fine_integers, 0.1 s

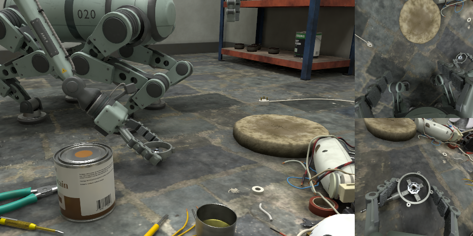R 346 -343 36, 74 19 -64, 26 -96 1, 90. L 481 -10 335, 0 0 -100, 0 -100 0, 116. Camera 593 -1053 361, -25 92 -31, 96 26 1
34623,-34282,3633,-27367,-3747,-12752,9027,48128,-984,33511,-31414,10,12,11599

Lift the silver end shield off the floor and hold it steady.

38222,-32667,6233,-26514,-6191,-12434,8092,48109,-1296,33311,-31472,422,-157,8898
